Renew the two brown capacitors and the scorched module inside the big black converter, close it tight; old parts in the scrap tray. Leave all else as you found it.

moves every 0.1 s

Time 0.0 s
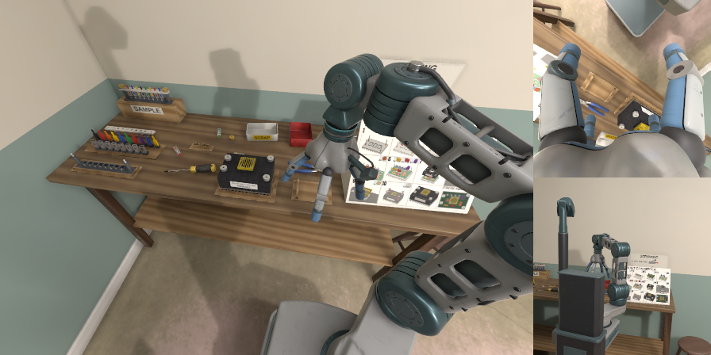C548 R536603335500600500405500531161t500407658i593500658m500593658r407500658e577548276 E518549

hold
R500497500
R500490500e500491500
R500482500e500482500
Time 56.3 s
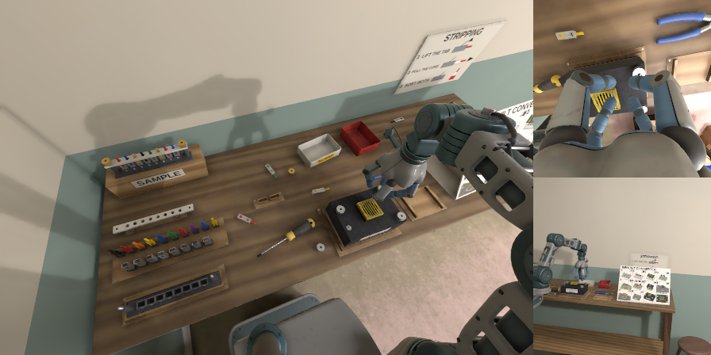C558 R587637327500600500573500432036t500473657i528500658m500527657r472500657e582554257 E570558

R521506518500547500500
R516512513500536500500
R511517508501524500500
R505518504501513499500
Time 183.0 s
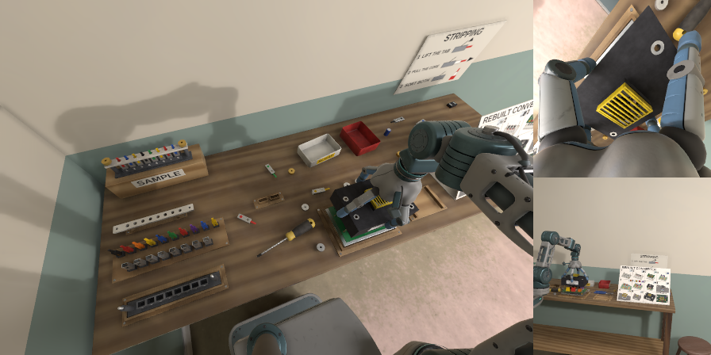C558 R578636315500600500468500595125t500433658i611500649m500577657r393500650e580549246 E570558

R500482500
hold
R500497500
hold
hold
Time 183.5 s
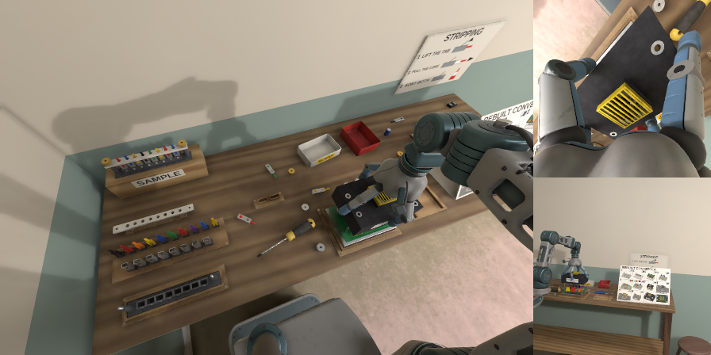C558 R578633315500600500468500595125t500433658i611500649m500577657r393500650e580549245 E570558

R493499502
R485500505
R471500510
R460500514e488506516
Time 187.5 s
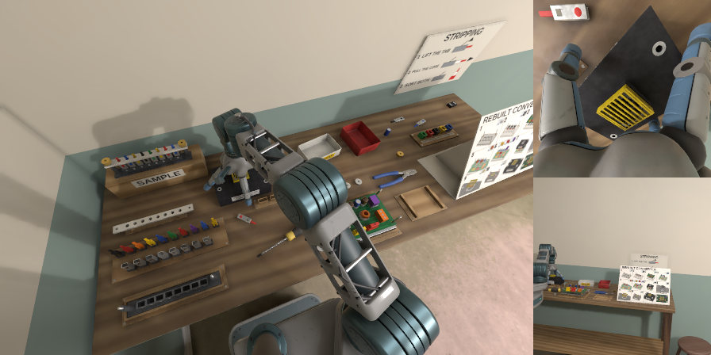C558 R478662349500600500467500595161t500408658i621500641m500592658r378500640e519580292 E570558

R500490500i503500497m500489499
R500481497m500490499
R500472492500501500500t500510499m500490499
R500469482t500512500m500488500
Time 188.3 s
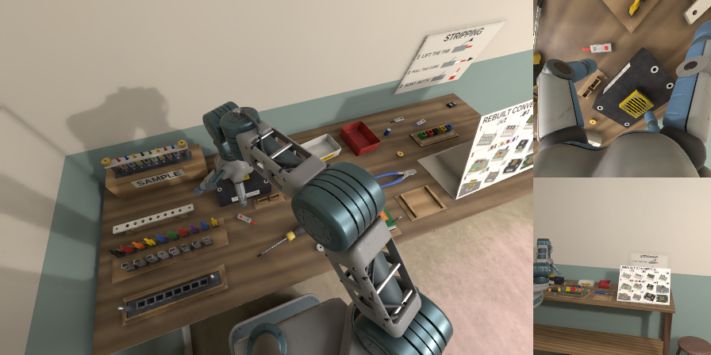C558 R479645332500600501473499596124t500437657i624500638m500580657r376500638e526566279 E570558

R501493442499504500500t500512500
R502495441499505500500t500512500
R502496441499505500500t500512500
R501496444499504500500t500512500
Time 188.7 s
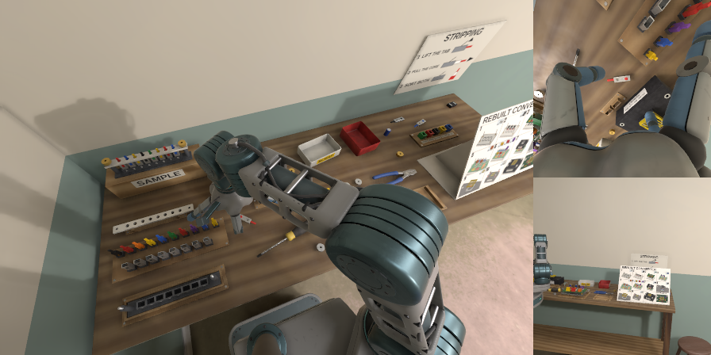C558 R479643311499600501478499598112t500450657i624500638m500580657r376500638e534557264 E570558

R501496450499503499500t500512500
R501497460499503499500t500512500
R501498472t500512500
R501499485499501500500t500512500
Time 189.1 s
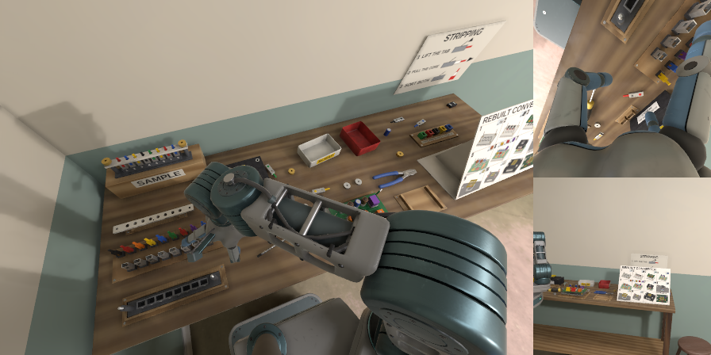C558 R480641292500600501483499599097t500465657i624500638m500580657r376500638e538553255 E570558

R500500494t500501500m500496501
R499500498499500500500t500506497i498500502m500481502r502500502
R499500500t500505500i500500499m500489500r500500499
Rt500504500m500491499
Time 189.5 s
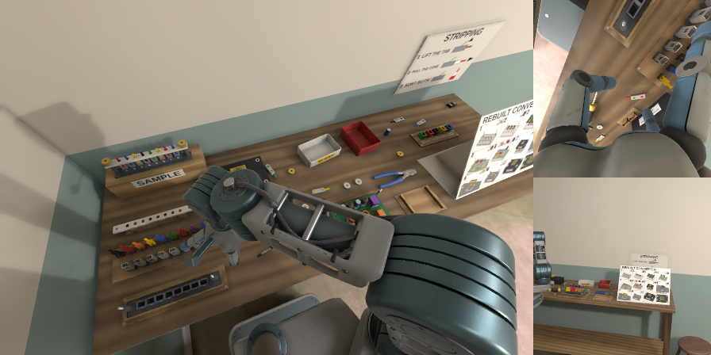C558 R480641289500600500484500599075t500475656i623500639m500569659r377500639e539553255 E570558

Rt500502502i501500499m500492499
Rm500490499
Rt500501500m500489500
Rm500488500 B505500500
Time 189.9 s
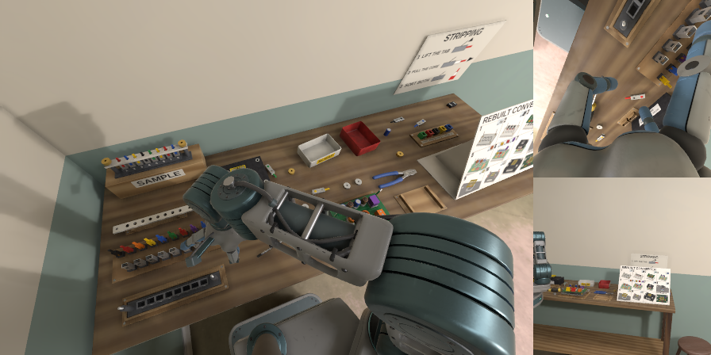C558 R480641290500600500483500599066t500477658i624500638m500561658r376500638e539553255 E570558

Rm500488500 B514500500
Rm500488500 B524500499
Rm500488500 B533500498
Rm500488500 B541500497
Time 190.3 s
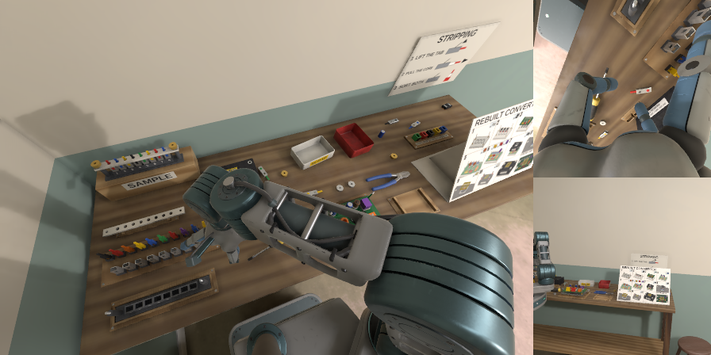C558 R480641290500600500483500599050t500477657i624500638m500546658r376500638e539553255 E570558

Rm500487500 B548500497
Rm500487500 B555500497
Rm500487500 B560500497
Rt500501500m500492499 B564500497
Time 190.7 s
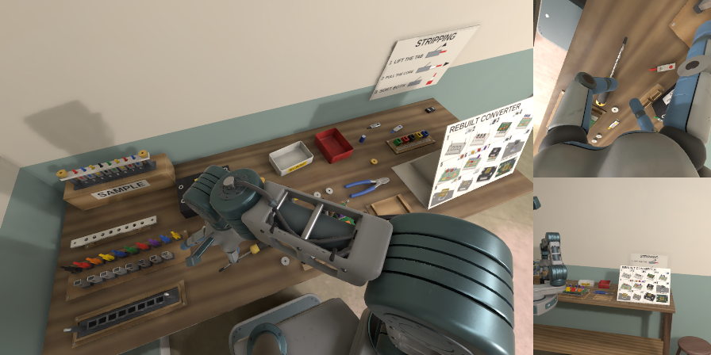C558 R480641290500600500483500599035t500477657i624500638m500531658r376500638e539553255 E570558

Rt500510496i497500502m500486494r502500502 B567500496
Rt500500501i499500500m500495500r500500499 B569500496
Rt500506497i498500502m500489496r501500501 B569500496
Rt500494502i502500499m500502503r499500499 B567500497
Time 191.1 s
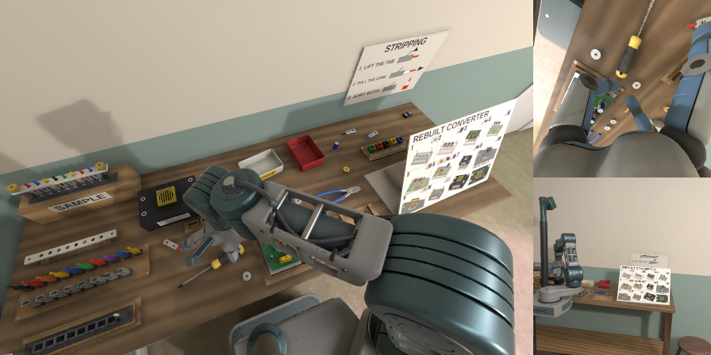C558 R480641290500600500483500599021t500481656i623500639m500521656r377500639e538553255 E570558

Rt500496501 B565500497
B561500497
Rm500502501 B556500497
B550500497
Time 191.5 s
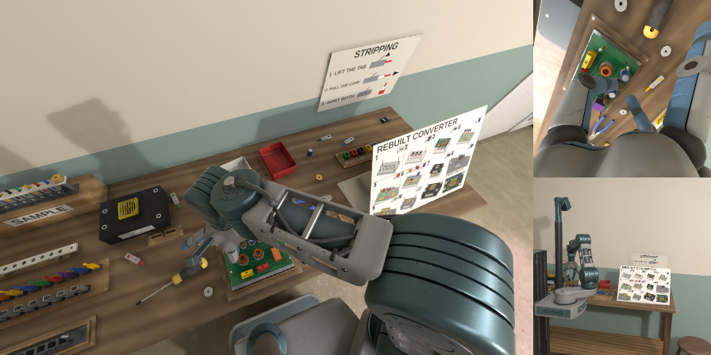C558 R479641290500600500483500599027t500477657i624500638m500523658r376500638e538553255 E570558

B542500498
B534500498
R499500499 B526500499
B517500499
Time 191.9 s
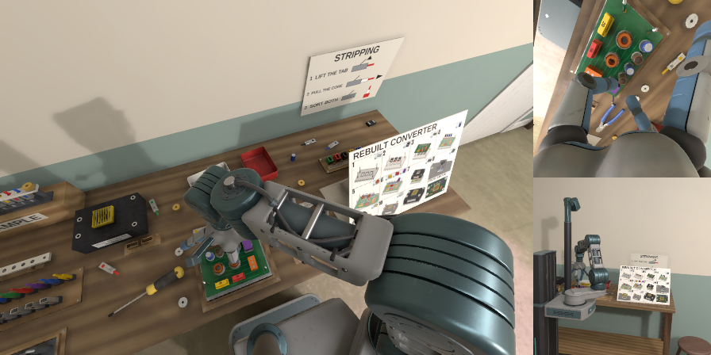C558 R480641289500600500483500599027t500477657i624500638m500523658r376500638e538553255 E570558

hold
hold
hold
hold
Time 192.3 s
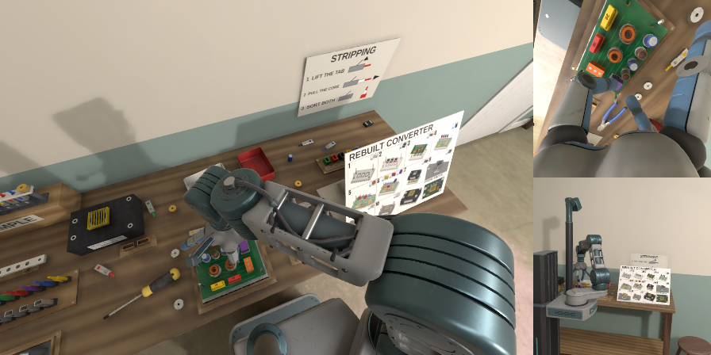C558 R480641289500600500483500599027t500477657i624500638m500523658r376500638e539553255 E570558

hold
hold
R497501499
R494502498
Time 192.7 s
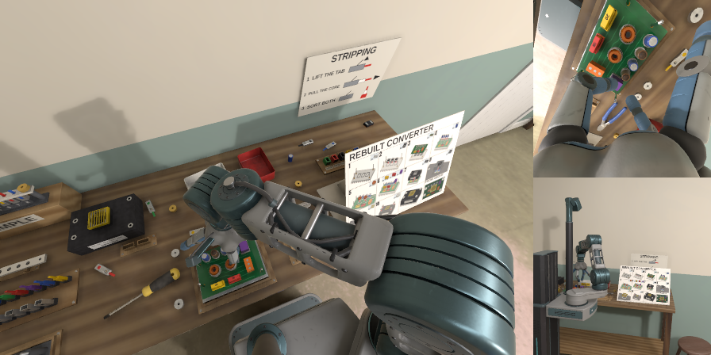C558 R479641289500600500483500599027t500477657i624500638m500523658r376500638e538553255 E570558

R492503497
R493503497
R496502498
hold
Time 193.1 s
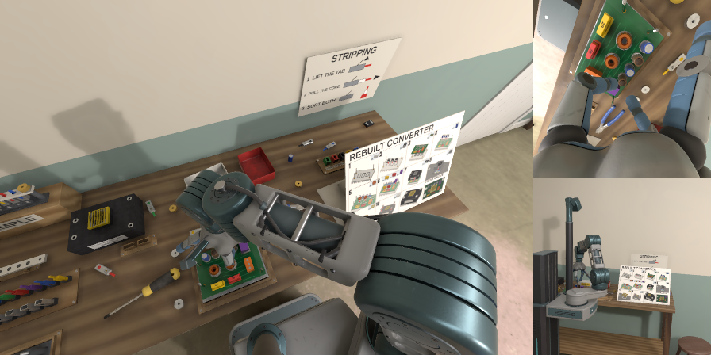C558 R477643288500600500483500599027t500477657i624500638m500523658r376500638e536553255 E570558

hold
hold
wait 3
R500504500
R500509501
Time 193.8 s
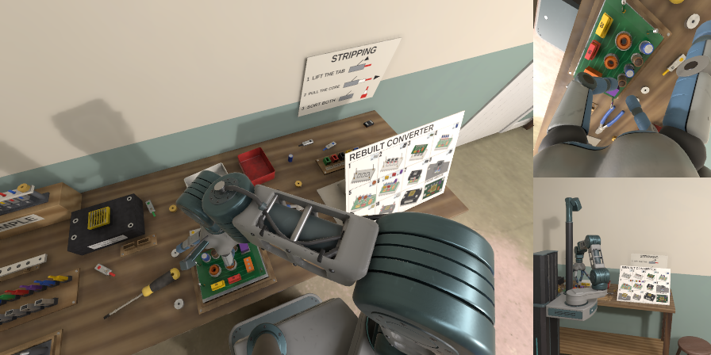C558 R476644288500600500483500599027t500477657i624500638m500523658r376500638e536553255 E570558

R501516501
R501520501
R500520500
R500516500
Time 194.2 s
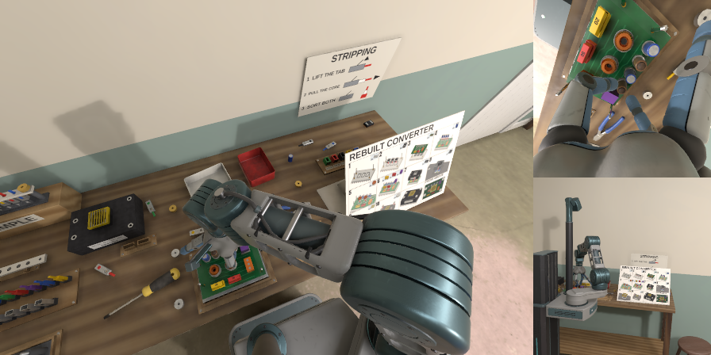C558 R477651289500600500483500599027t500477657i624500638m500523658r376500638e534555257 E570558

R500511500
R500507500
R500503500
hold
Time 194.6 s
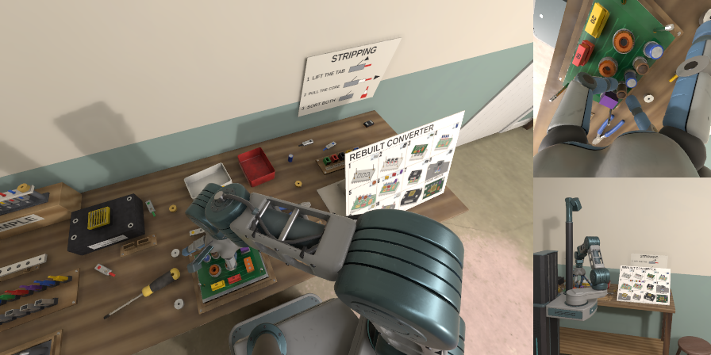C558 R477654289500600500483500599027t500477657i624500638m500523658r376500638e533556257 E570558

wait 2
Rt500505500m500495500
hold
Rt500505500m500495500
Rt500501499m500498499
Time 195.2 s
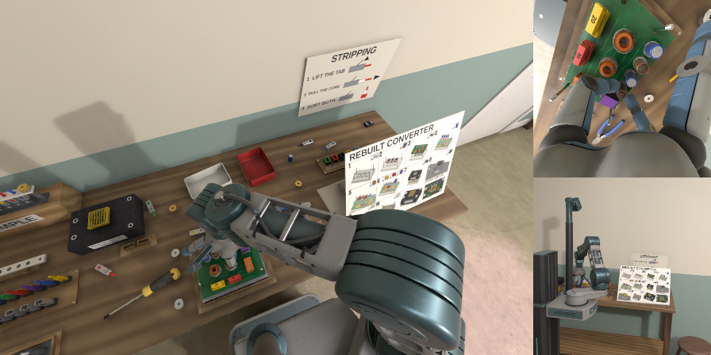C558 R477654289500600500483500599017t500482657i624500638m500518658r376500638e533556257 E570558

Rt500504498i499500501m500493497r501500501
Rt500508496i496500504m500488494r504500504
Rt500511495i493500506m500483491r507500506
Ri493500506r507500506
Ri493500506m500485492r507500506
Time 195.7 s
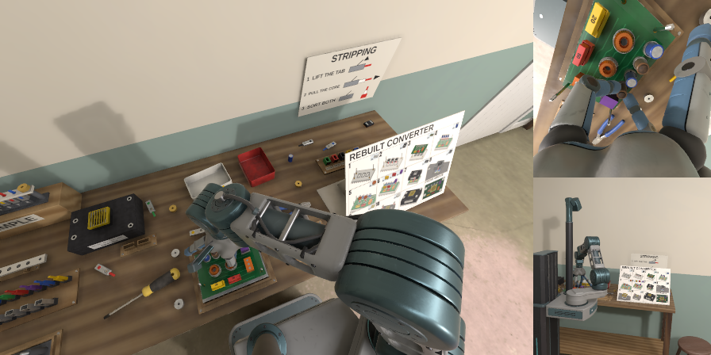C558 R477654289500600500483500599013t500484656i620500642m500516656r380500642e533556257 E570558

Ri493500505r507500505
Ri493500505r507500505
Ri494500504r506500504
Rt500508496i502500498r498500498
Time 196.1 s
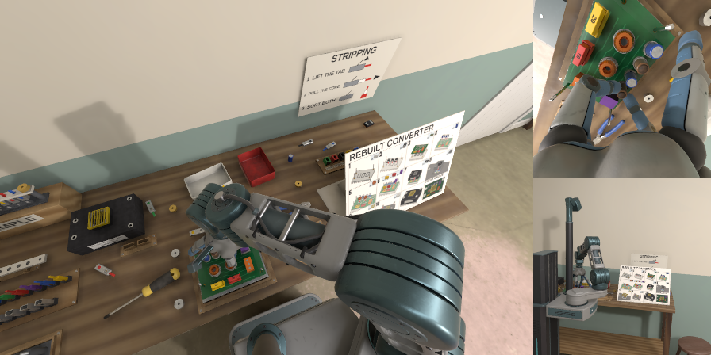C558 R477654289500600500483500599013t500484656i611500649m500516656r389500649e533556257 E570558

hold
hold
Ri506500496r494500496
Ri506500495r494500495
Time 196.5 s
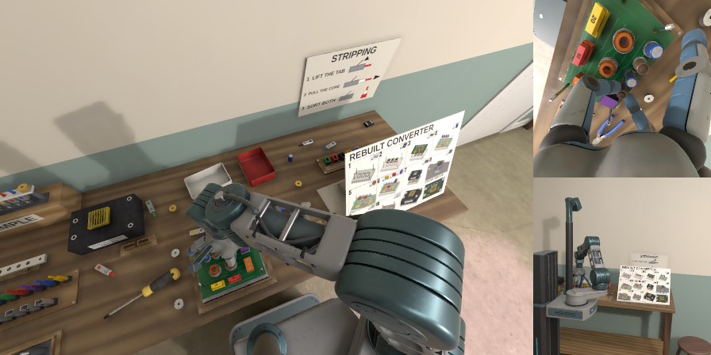C558 R477654289500600500483500599013t500484656i615500646m500516656r385500646e533556257 E570558

hold
hold
hold
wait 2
R500499500500489500500
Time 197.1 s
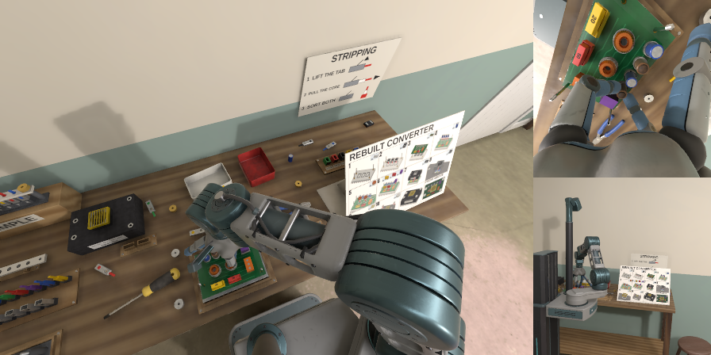C558 R477654289500600500483500599013t500484656i620500642m500516656r380500642e533556257 E570558

R500499500500484500500
R500498500500505500500
R500498500500527500500
R500498500500508500500
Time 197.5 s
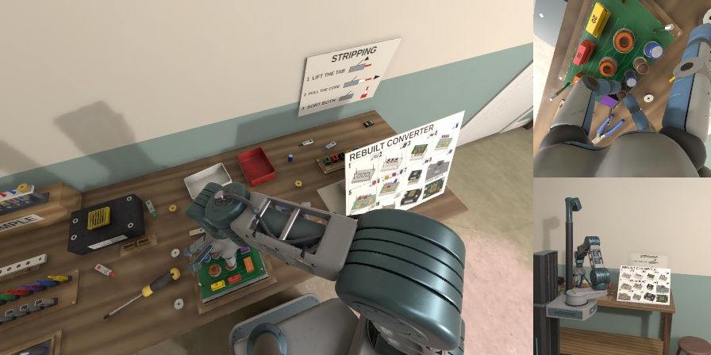C558 R477654289500600500489500599013t500484656i620500642m500516656r380500642e533556257 E570558

R500499500500479500500
R500499500500494500500
R500498499500521500500
R500498499500506500500
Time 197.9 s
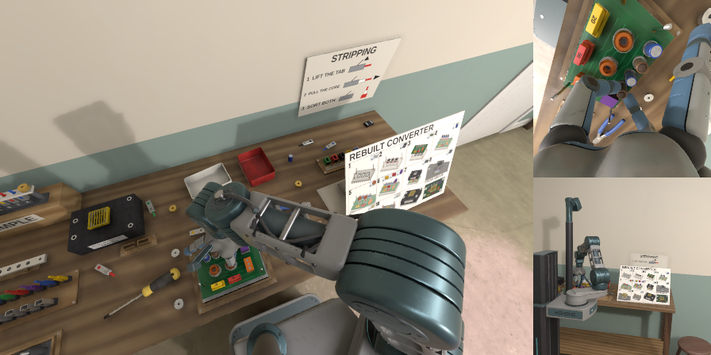C558 R477653289500600500490500599013t500484656i620500642m500516656r380500642e533556257 E570558

R500498500500478500500
R500499500500494500500
R500499500500521500500
R500499500500506500500
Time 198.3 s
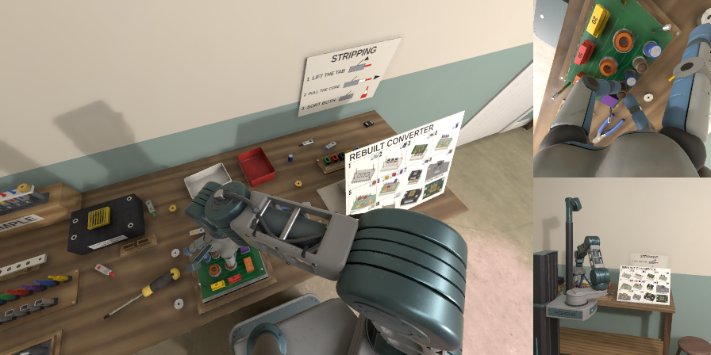C558 R477653289500600500489500599013t500484656i620500642m500516656r380500642e533555257 E570558

R500498500500479500500
R500498500500494500500
R500499500500523500500
R501499500500517500500
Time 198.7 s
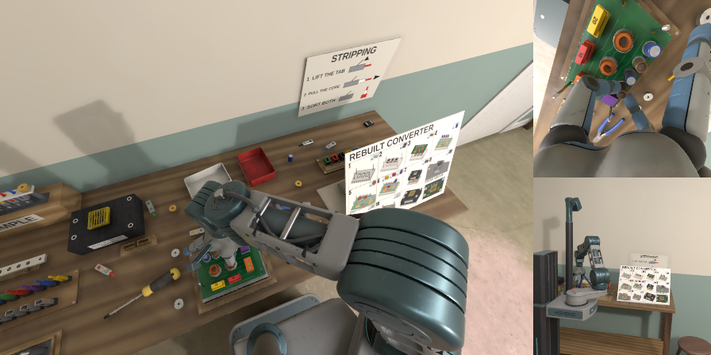C558 R476652289500600500490500600013t500484656i620500642m500516656r380500642e533555257 E570558

R501499500500494500500
R501497500500487500500
R500494500
R500489500
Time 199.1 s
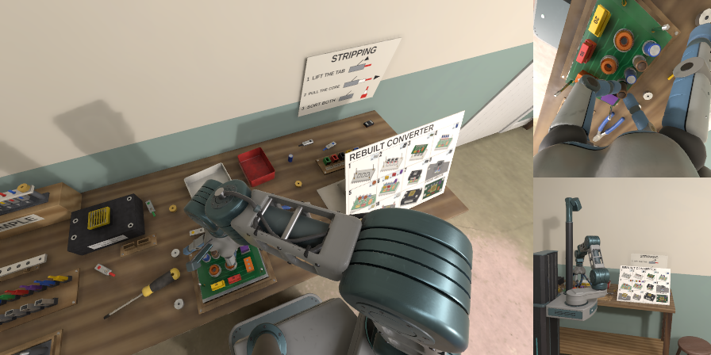C558 R477651289500600500483500599013t500484656i620500642m500516656r380500642e534555257 E570558

R500485499
R500482499
R500483500
R500487500
